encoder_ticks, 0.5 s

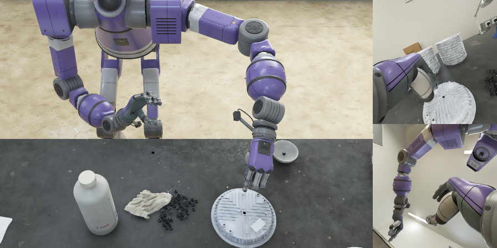R joints 43 8 -46 98 -13 45 -10, 420 153 99, 68 67 29, -53 18 83, 50, tips 15 14 125, 21 79 125, 4 79 125, -12 80 122. L joints -52 113 82 70 120 -21 -18, 708 415 113, 43 -24 -87, -89 4 -45, 0, tips 21 -44 80, 17 -48 125, 6 -44 74, -10 -40 67. Torso joints 258. Camera 1236 244 1003, -65 1 -76, 0 100 1
2535,2138,1526,3166,1894,2561,1940,50,15,14,125,21,79,125,4,79,125,-12,80,122,1451,3338,2981,2845,3412,1808,1848,0,21,-44,80,17,-48,125,6,-44,74,-10,-40,67,258

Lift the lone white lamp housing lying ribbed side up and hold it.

2500,2103,1486,3088,2007,2508,2091,50,15,14,125,21,79,125,4,80,125,-12,79,122,1328,3422,3107,2693,3587,1771,1490,0,21,-44,80,17,-48,124,6,-44,74,-10,-40,66,261
